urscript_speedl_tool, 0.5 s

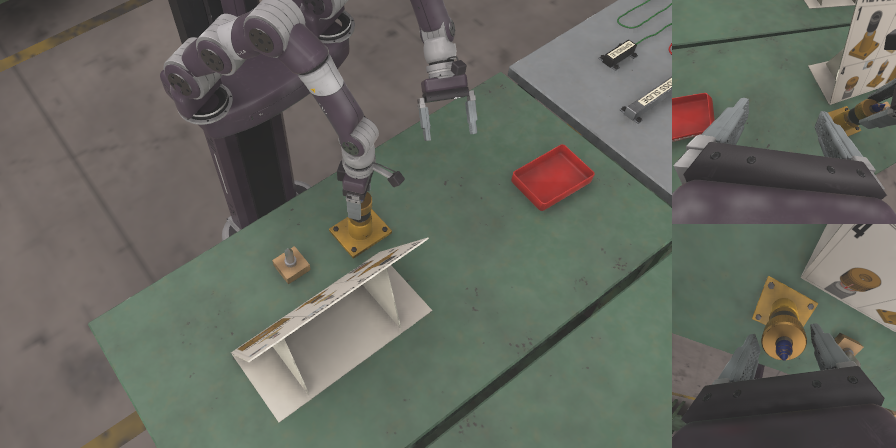R -5 1240 860, -1 100 0, -29 0 -96, 72. L 203 1151 978, 12 64 -76, -99 1 -14, 94. Base. Camera 1379, -4 84 54, 100 5 0

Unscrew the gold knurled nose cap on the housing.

speedl(in_tool([0.000, 0.000, 0.023, 0.00, 0.00, 0.00]), a=5) # right
rq_move(60) # right
speedl(in_tool([0.000, 0.000, 0.000, 0.00, 0.00, 0.00]), a=5) # left
rq_move(0) # left
set_base([0.000, 0.000, 0.000])
